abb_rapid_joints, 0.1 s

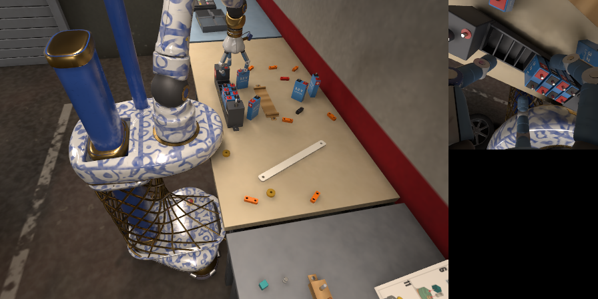R joints -57 19 -9 114 5 47 134, 322 305 1005, -1 0 -100, 3 -100 0, 80, tips 0 -48 147, 42 24 146, -42 23 146. Torso joints 586. Base. Camera 80 -659 1607, 15 64 -75, 98 -19 3
MoveAbsJ [-57.1,19.2,-9.3,114.4,4.6,47.2,133.5], vmax, fine, tool0;
g_MoveTo 79.5;
Set_thumb [0.0,-47.5,146.5];
Set_index [41.6,24.0,146.2];
Set_middle [-41.5,23.5,146.3];
Set_torso [585.6];
Set_base [0.0,0.0,0.0];

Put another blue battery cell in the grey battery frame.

MoveAbsJ [-56.4,26.2,-8.4,103.7,4.8,50.6,131.2], vmax, fine, tool0;
g_MoveTo 80.0;
Set_thumb [0.0,-47.7,146.5];
Set_index [42.0,24.1,146.2];
Set_middle [-41.9,23.6,146.3];
